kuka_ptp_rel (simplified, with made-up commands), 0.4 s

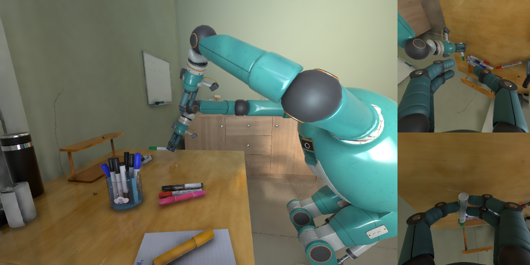R joints 128 25 -70 44 74 -70 -49, 766 44 39, 46 16 -87, -16 98 10, 11, tips 0 -15 130, 12 14 130, -12 11 131. L joints 129 82 -56 87 -70 79 130, 630 207 263, 42 -51 -76, 14 86 -50, 34, tips 0 26 146, 12 -25 146, -12 -25 146. Torso joints 244. Camera 444 833 303, 22 -95 -21, -98 -21 -5

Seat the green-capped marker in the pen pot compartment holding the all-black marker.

R: PTP_REL {A1 -6.50, A2 12.99, A3 1.39, A4 28.30, A5 -8.32, A6 14.76, A7 -3.84}
R: GRIP(0.0)
R: SET_thumb({thumb_x 0.0, thumb_y 1.0, thumb_z -0.9})
L: GRIP(34.5)
